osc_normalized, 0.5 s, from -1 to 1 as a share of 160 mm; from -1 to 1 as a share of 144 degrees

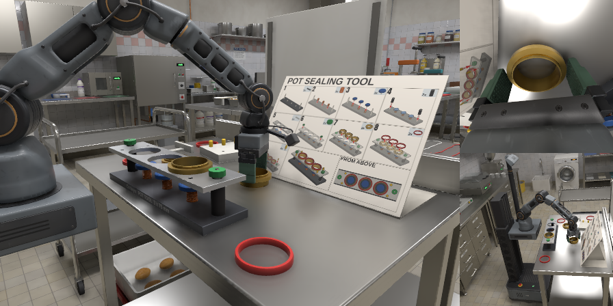R 546 -191 30, -1 0 -100, -86 -51 1, 94. Base. Camera 24 -754 273, 60 76 -24, 78 -62 -1

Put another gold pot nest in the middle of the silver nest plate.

[0.000, 0.001, -0.004, 0.000, 0.000, 0.000, -0.72, 0.000, 0.000, 0.000]
